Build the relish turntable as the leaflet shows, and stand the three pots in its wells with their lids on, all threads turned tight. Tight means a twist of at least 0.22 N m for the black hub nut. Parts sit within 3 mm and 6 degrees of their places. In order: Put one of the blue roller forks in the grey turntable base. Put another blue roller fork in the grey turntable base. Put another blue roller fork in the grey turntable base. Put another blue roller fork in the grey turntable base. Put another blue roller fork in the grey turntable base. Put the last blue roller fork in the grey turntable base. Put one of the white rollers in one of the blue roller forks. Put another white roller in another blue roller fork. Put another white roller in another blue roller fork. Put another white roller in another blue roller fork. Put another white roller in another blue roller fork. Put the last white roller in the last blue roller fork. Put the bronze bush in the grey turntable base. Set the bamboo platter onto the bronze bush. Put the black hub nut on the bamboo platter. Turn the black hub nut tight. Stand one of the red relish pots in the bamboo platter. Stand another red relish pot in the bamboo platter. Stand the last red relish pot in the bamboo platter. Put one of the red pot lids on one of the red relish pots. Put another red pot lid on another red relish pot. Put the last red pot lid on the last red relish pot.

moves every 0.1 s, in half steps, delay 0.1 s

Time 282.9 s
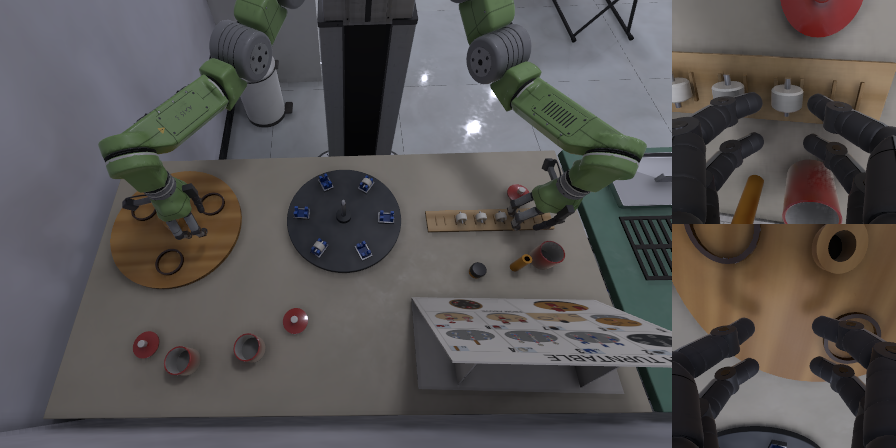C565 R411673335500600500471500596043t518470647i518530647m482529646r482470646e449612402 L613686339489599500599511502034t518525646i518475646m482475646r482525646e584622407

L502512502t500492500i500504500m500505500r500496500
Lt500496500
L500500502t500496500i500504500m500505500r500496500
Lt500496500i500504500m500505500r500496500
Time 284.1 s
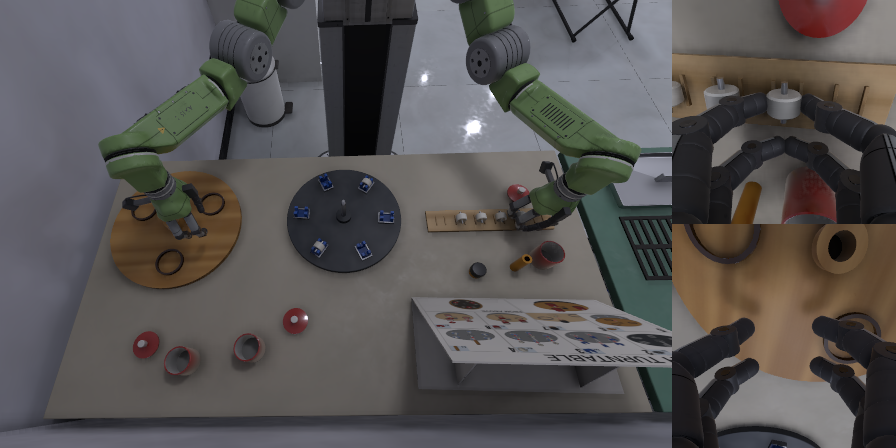C565 R411673335500600500471500596043t518470647i518530647m482529646r482470646e449612402 L613686339489599500599511502020t518518646i518481646m482495642r482507642e584622408

L486454502498508500500
L470464503498518500500
L444472505498530498500t500487496i500519493m500506498r500494498
L418478506496544498500
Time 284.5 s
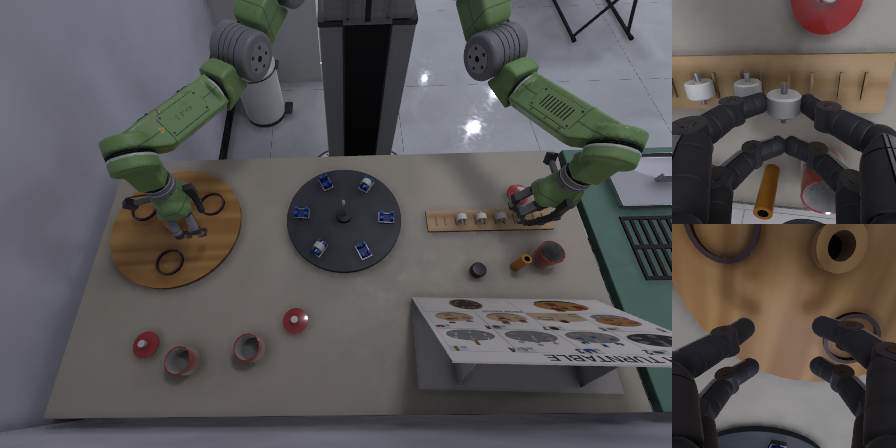C565 R411673335500600500471500596043t518470647i518530647m482529646r482470646e449612402 L607678339490600499599510490020t518518646i518481646m482495642r482507642e581621410

L392486508496556496500t500488496i500517494m500505498r500495498
L378490510496564496500t500489496i500515495m500503499r500497499
L374494510496566498500t500491497i500513496m500501500r500499500
L374496510496566498500t500493497i500511496m500499500r500501500
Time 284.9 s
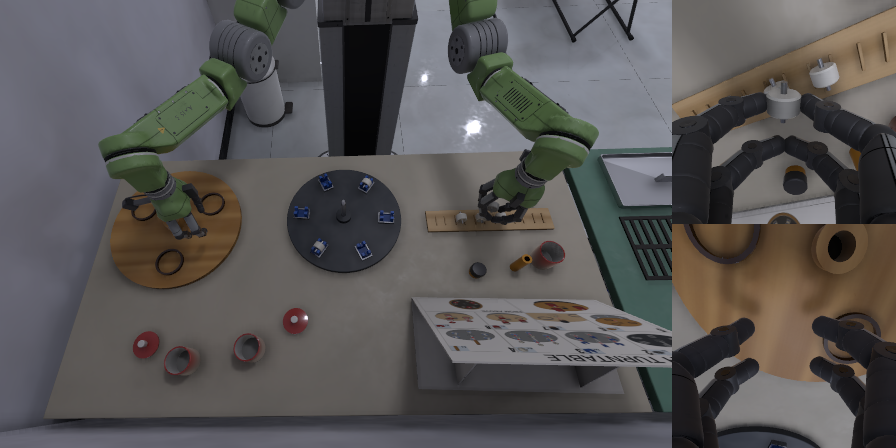C565 R411673335500600500471500596043t518470647i518530647m482529646r482470646e449612402 L583676341493600500586506449021t518518647i518481646m482494643r482507643e573622416

L374500510496566498500i500510496m500498500r500502500
L374502510496566498500t500494498i500509497r500502501
L374502508496568498500t500493498i500510497r500501500
L374504507498568498500t500491497i500514496m500503499r500497499
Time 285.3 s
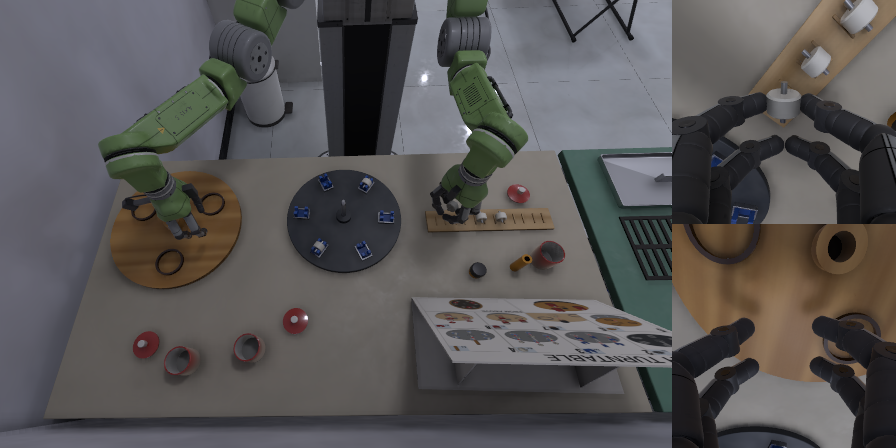C565 R411673335500600500471500596043t518470647i518530647m482529646r482470646e449612402 L557676342497600500553502415021t518518647i518481646m482493643r482509644e566622419

L374506509498566498500t500490496i500514495r500496498
L378506508498564500500t500489496i500515495m500504499r500496499
L394504508500558500500i500514495
L414502506500546500500t500490497r500498500
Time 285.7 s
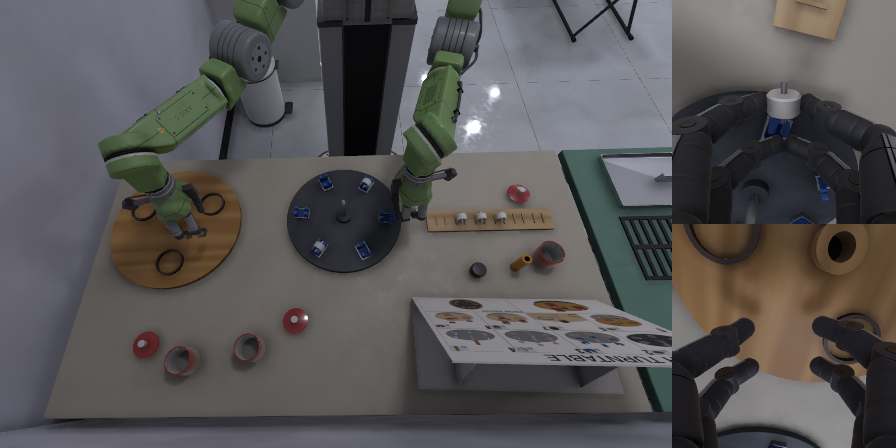C565 R411673335500600500471500596043t518470647i518530647m482529646r482470646e449612402 L532677344499600500510500400021t518518646i518481646m482494643r482508643e560621416

L440504505500532500500t500491497i500513496m500501500r500499500
L466504503500520500500t500492497i500512496
L486500502i500511497m500499500r500501500
Lt500493498i500510497m500498500r500502500
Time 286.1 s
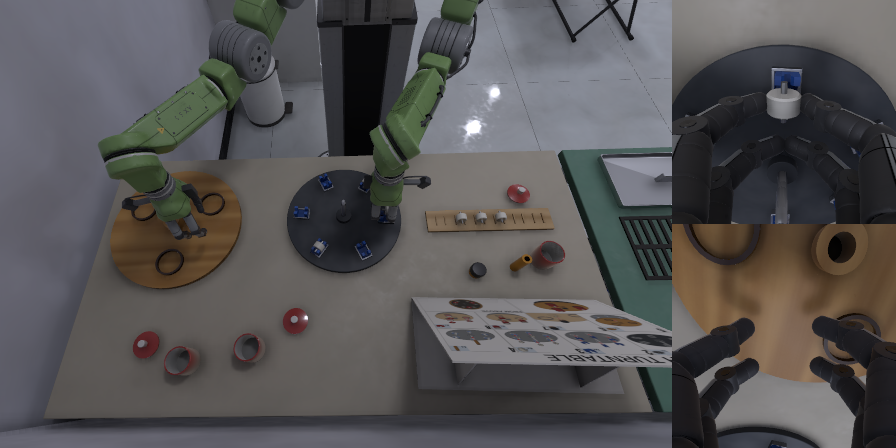C565 R411673335500600500471500596043t518470647i518530647m482529646r482470646e449612402 L523678344500600501493501400021t518518647i518481646m482494643r482508644e557620413

Lt500494498i500509497
L504500502498500502500
L502500502t500493497i500511496m500501500r500499500
Lt500492497i500512496r500498500
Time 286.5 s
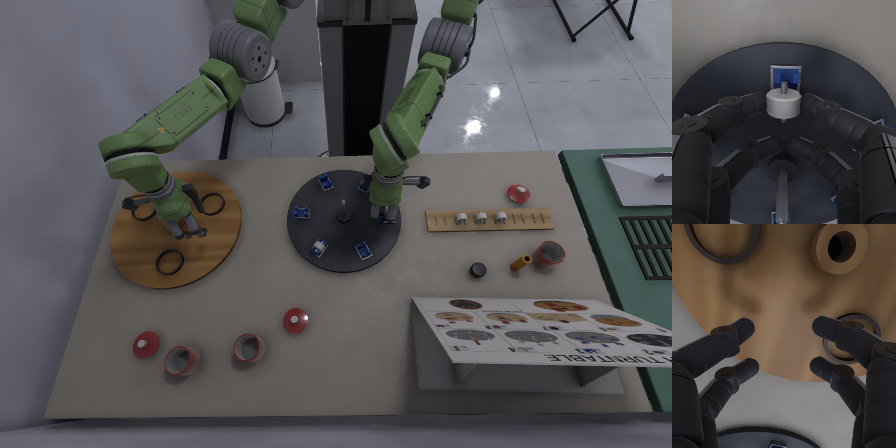C565 R411673335500600500471500596043t518470647i518530647m482529646r482470646e449612402 L523678344499600500493500400021t518518647i518481646m482492643r482510643e557621414

L502500500t500491497m500502499
L502508498500498500500i500513496m500502499r500498499
L502518498i500512496
L500528500t500492497m500501500
